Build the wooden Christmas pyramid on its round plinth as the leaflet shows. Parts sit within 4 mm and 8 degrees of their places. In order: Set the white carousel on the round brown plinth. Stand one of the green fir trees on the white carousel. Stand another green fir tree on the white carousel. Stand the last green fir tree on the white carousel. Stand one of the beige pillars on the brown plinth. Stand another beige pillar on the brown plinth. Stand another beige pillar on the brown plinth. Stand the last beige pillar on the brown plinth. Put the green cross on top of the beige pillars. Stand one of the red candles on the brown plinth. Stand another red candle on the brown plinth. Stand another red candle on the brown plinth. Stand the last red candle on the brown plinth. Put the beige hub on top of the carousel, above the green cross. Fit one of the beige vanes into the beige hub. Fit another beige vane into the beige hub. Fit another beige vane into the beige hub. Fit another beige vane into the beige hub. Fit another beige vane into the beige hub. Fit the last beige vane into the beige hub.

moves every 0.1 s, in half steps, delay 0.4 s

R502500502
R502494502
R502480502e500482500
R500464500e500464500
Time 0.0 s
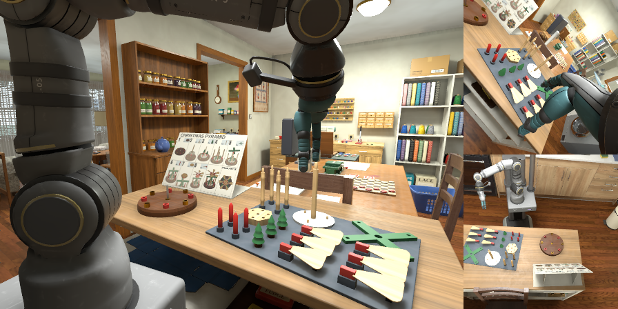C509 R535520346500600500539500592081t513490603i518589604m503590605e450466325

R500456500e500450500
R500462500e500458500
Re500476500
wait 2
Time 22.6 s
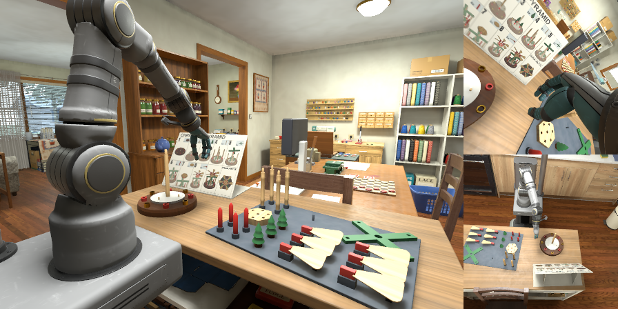C509 R480539454500600500558500581024t513521604i520557606m506558606e448460361

R618544440498488500500t500493500
R618544442498488500500t500494500e584520488
R618546442500488500500e594526480
R618546442500488500500e598534470
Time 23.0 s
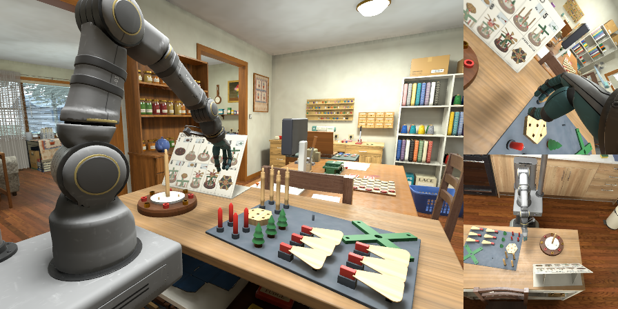C509 R500547444499600500552500585026t513520604i520558606m506559606e454461362

R616544441500488498500
R609542444500490498500
R598538450
R575530462
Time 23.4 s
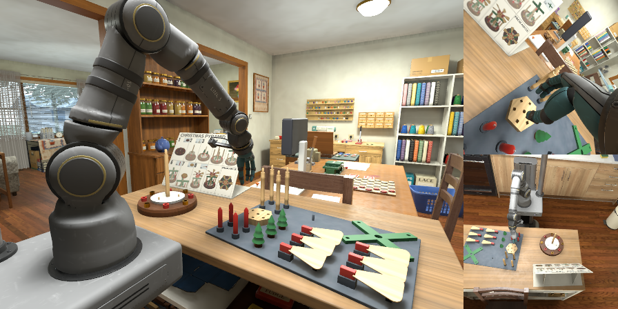C509 R519554434499600500547501589039t513513604i520565606m506565606e469465359

R552522474
R527514487
R513510494
R502508498
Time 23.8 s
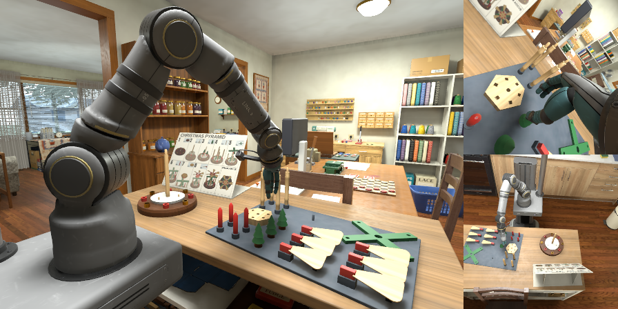C509 R537561424500600500542500591040t513513604i520565606m506566606e482472354

R500508500
hold
hold
hold
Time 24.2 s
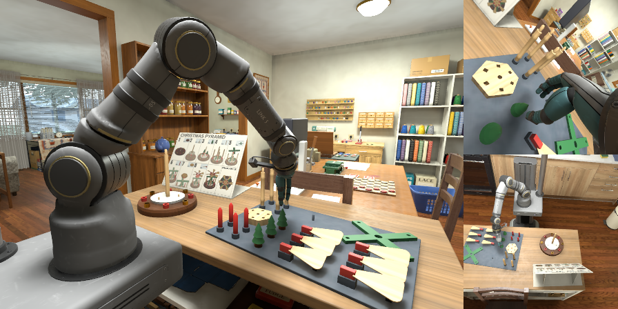C509 R542564422500600500542500591040t513513604i520565606m506566606e485474353

hold
hold
hold
hold
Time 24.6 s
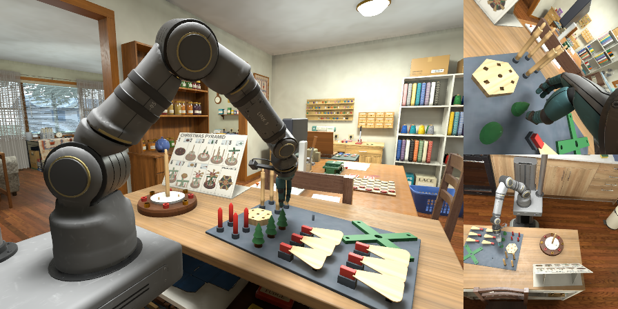C509 R542565422500600500542500591040t513513604i520565606m506566606e485475353

hold
R500510502500498500500
R499524504498498500500
R499544504
R500558502
R500560500
R500554500
R500542500
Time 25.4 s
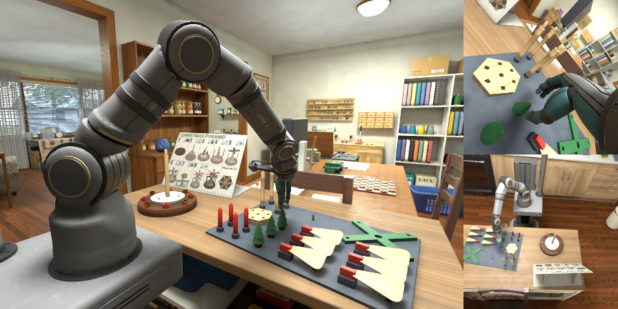C509 R542570422500600499541501591040t513513604i520565606m506566606e487476354

R500530502
R502518500
hold
hold
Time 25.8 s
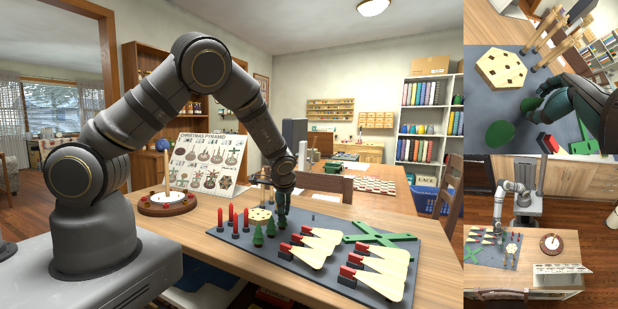C509 R542578422500600499541501591040t513513604i520565606m506566606e492481354

R500500500
Rt500504500i500496500m500496500
Rt500506500i500494500m500494500
hold
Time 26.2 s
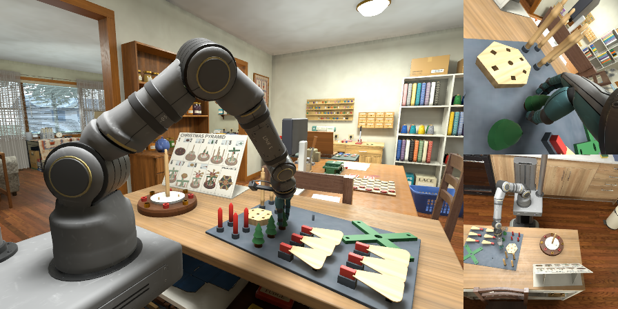C509 R542580422500600499541501591040t513513604i520565606m506566606e493482354

Rt500505500i500494500m500494500
Rt500504500i500494500m500494500
Rt500504500i500494500m500494500
Rt500504500i500493500m500494500
Rt500499500i500498500m500494500
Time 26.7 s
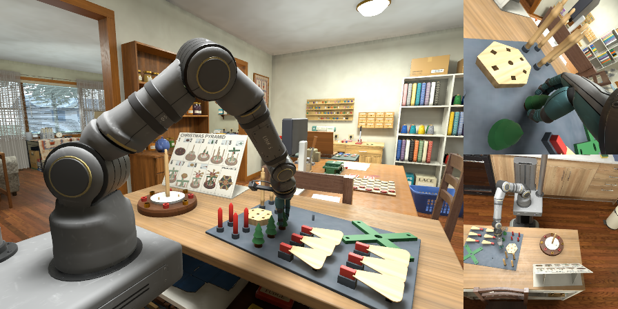C509 R542580422500600499541501591029t513518605i520560606m506560606e493482354

Rt500504499i500497499m499498499
Rt500507498m499497498
Rt500507499i500497499
Rt500505499
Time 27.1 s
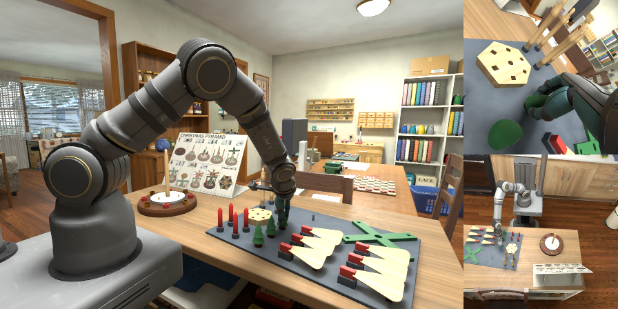C509 R542580422500600499541501591021t513520605i520554606m506555606e493482354

Ri499496499
hold
hold
R500484500
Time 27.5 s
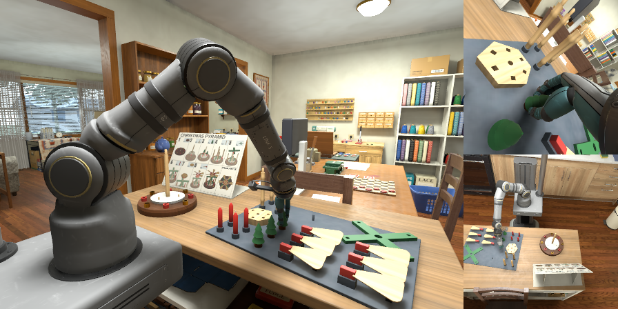C509 R542580422500600499541501591020t513521604i520554606m505554606e493482354

R500468502
R494442509
R486426522
R470416547500502500500
R453418570500504500500
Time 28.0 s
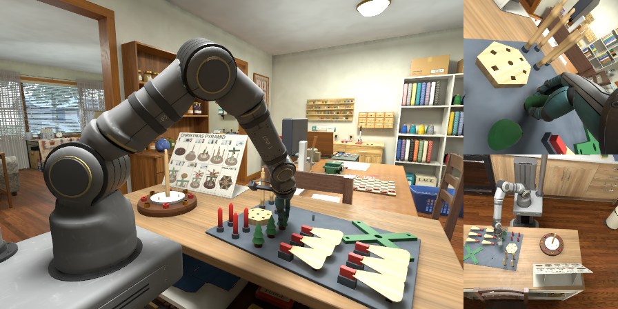C509 R542579422500600499541501591020t512521604i520553606m505554605e492481354

R437428591500510500500
R427440600502516498500
R421452603502520498500
R415458601502522498500
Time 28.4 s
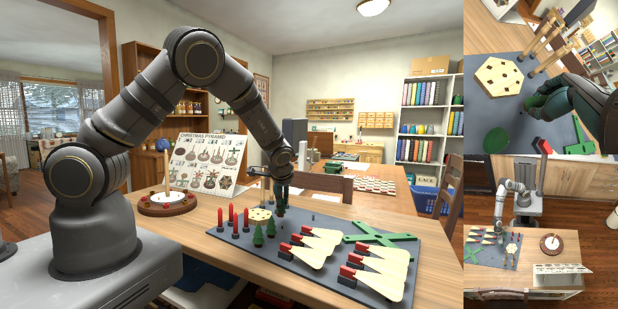C509 R539567427500600499541501591020t512521604i520553606m505554605e484474358

R409462598500524498500
R403464597500526498500
R398466594503526496500
R395464589503526496500
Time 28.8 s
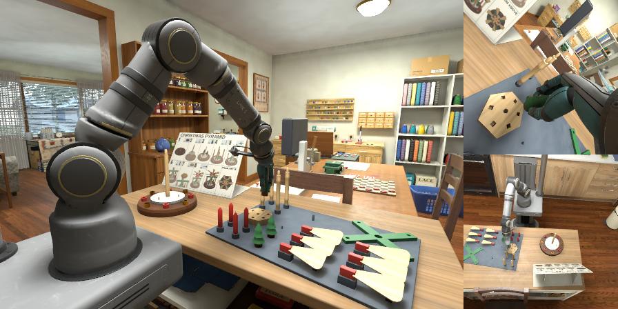C509 R527557443501600500549500587020t512521604i520553606m505554605e471469370

R390464582503524496500
R387464575500524498500
R382466568500526498500
R379466564500526498500
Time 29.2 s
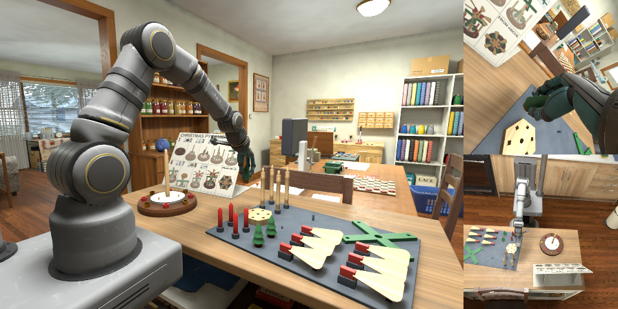C509 R509551461502600500563499578020t512521604i520553606m505554605e456468380

R375466557502526498500
R374464550502524498500
R372466540500526498500
R371466534500524498500
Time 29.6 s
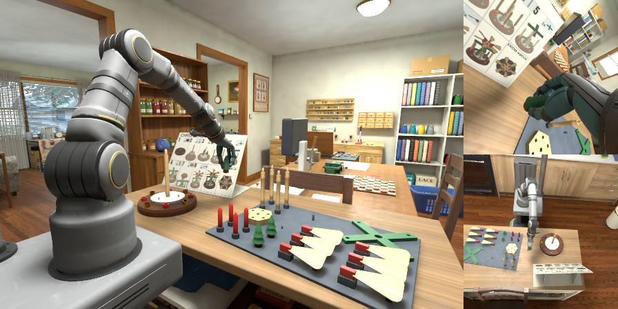C509 R492545472503600500573498569020t512521604i520553606m505554605e443470386

R368472527500524498500
R367482521500522498500
R369504515500518498500
R374528508500512500500
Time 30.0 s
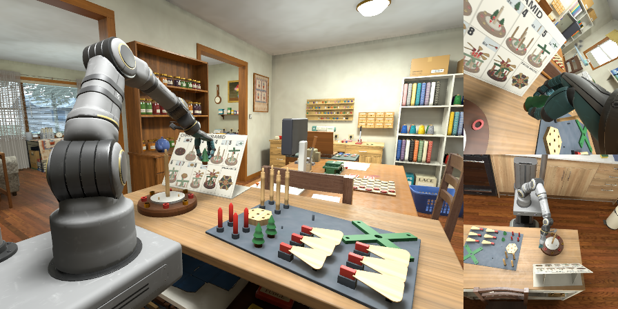C509 R471540481505600500582496557020t512521604i520553606m505554605e433473390

R393564503500506500500
R418592500
R451610499
R476608499
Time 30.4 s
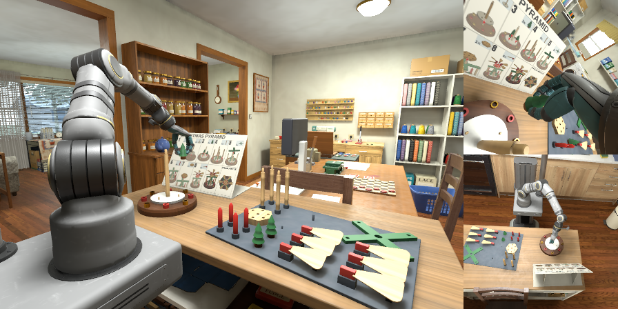C509 R445538485506600500589495546020t512521604i520553606m505554605e423479393

R492588498
R498562500
R500536498
R502522498
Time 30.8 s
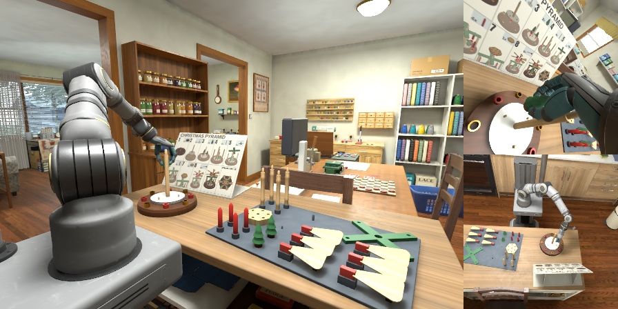C509 R434553485506600499589495545020t512521604i520553606m505554605e417486396

R502512498
hold
R502502500
hold
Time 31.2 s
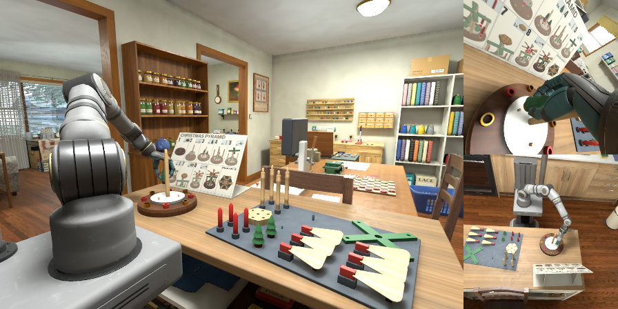C509 R434563485506600499589495545020t512521604i520553606m505554605e416489398

hold
hold
hold
hold
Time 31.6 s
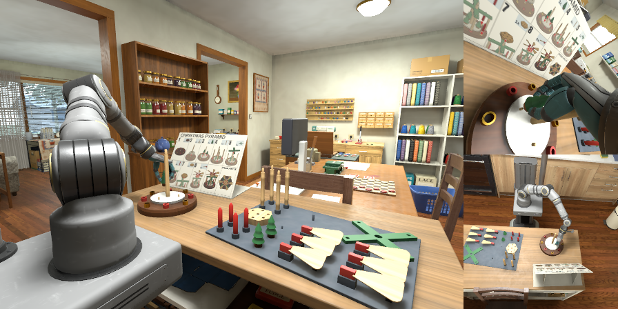C509 R434565485506600499589495545020t512521604i520553606m505554605e416489398

hold
R502502498
R504506499
R504510499498502500500
R504512499
R504512499
R504512499
R504512499
R502514500
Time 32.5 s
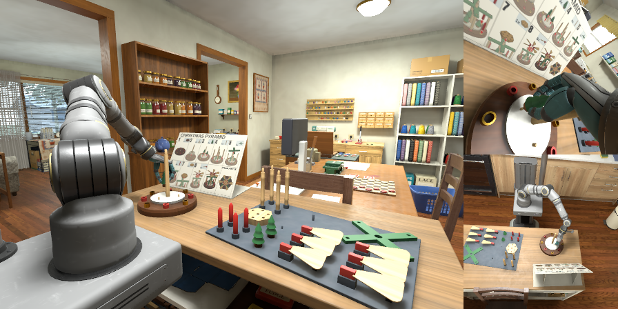C509 R434566485506600499589495545020t512521604i520553606m505554605e416490399

R502514500
R502514500
R502512498
R502512498
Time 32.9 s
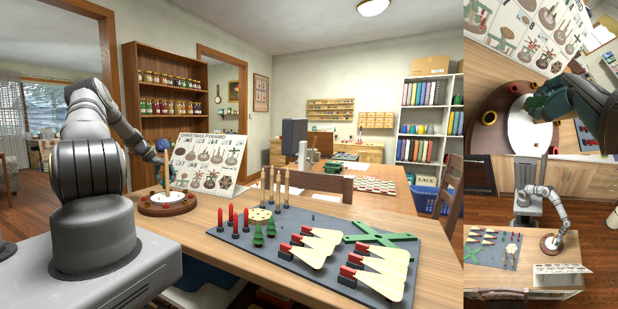C509 R434568485506600498589495544020t512521604i520553606m505554605e415491399

R502512498
R502512498
R502510500
hold
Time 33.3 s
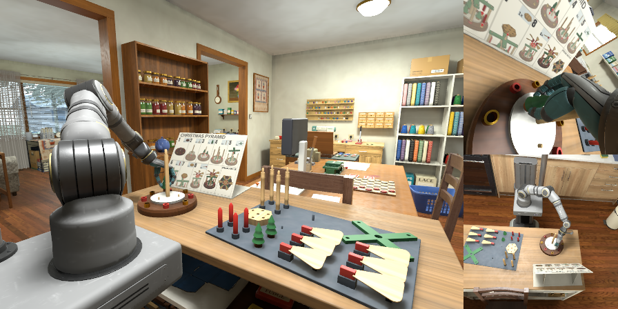C509 R434571485506600499589495544020t512521604i520553606m505554605e415493400

hold
hold
R502500498t500504499i499497499m500499500
Rt500501500i500499500
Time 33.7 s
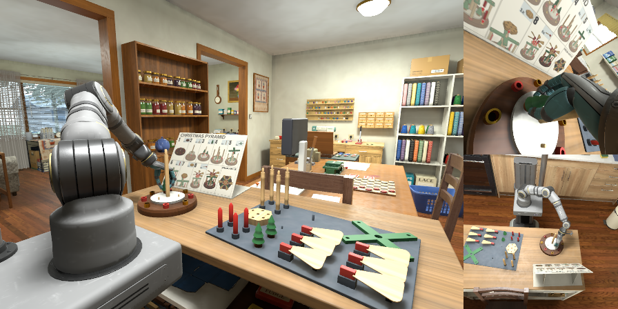C509 R434573485506600498589495544020t512521604i520553606m505554605e415494400

Rt500499500i500501500m500501500
Rt500499500i500502500m500502500
Rt500498500i500502500m500503500
Rt500497500i500503500m500503500
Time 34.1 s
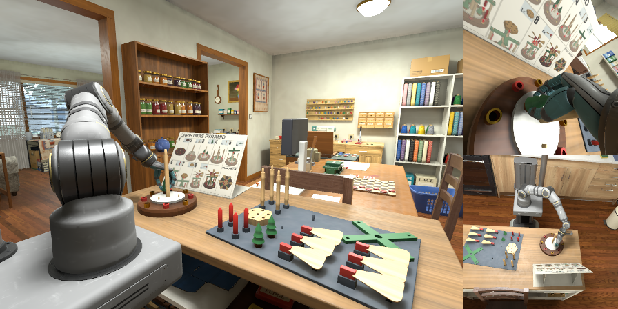C509 R434573485506600499589495544020t512521604i520553606m505554605e415494400

Rt500494500i500507500m500507500
Ri500508500m500507500
Rt501497500
hold
